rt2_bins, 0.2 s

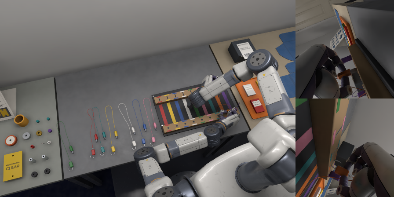R 496 -328 866, -22 -90 -39, 98 -22 -5, 4, tips 17 33 106, 18 59 108, 7 44 66, -10 42 59, -22 41 54. L 348 -292 862, 81 -48 -34, 50 86 -3, 2, tips 17 -35 105, 18 -58 107, 7 -45 63, -11 -43 56, -22 -42 50. Base. Camera 87 291 1936, 41 -19 -89, -41 -91 0

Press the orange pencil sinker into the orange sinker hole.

0 128 128 128 128 128 128 255 128 129 127 128 127 127 128 128 126 128 129 127 127 129 127 128 128 128 128 128 128 255 128 128 128 128 128 128 128 128 128 128 128 128 128 128 128 128 128 128
